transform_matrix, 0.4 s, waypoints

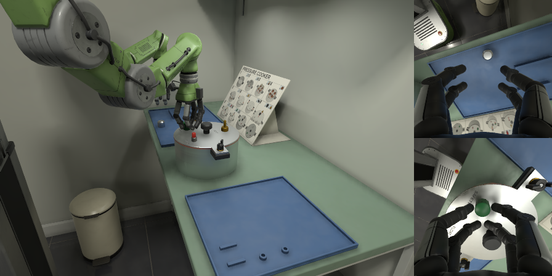R 446 138 145, 0 0 -100, 88 47 0, 30, tips 18 -23 146, 18 23 146, -18 9 146, -18 -11 146. L 451 491 148, 0 0 -100, 44 90 0, 61, tips 19 38 146, 18 -39 147, -18 -39 146, -18 39 146. Base. Camera 141 -639 465, 39 82 -41, 90 -43 -1
right matrix: -0.471 0.882 0.002 0.446 0.882 0.471 0.002 0.138 0.001 0.003 -1.000 0.145; gripper: 0.030; thumb: 0.018 -0.023 0.146; index: 0.018 0.023 0.146; middle: -0.018 0.009 0.146; ring: -0.018 -0.011 0.146
left matrix: -0.896 0.443 0.000 0.451 0.443 0.896 -0.001 0.491 0.000 -0.001 -1.000 0.148; gripper: 0.061; thumb: 0.019 0.038 0.146; index: 0.018 -0.039 0.147; middle: -0.018 -0.039 0.146; ring: -0.018 0.039 0.146
base: 0.000 0.000 0.000

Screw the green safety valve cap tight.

right matrix: -0.979 0.202 -0.001 0.455 0.202 0.979 0.001 0.151 0.002 0.001 -1.000 0.154; middle: -0.018 0.022 0.146; ring: -0.018 -0.022 0.147
left matrix: -0.894 0.449 0.001 0.451 0.449 0.894 0.001 0.490 0.000 0.002 -1.000 0.148; thumb: 0.019 0.039 0.147
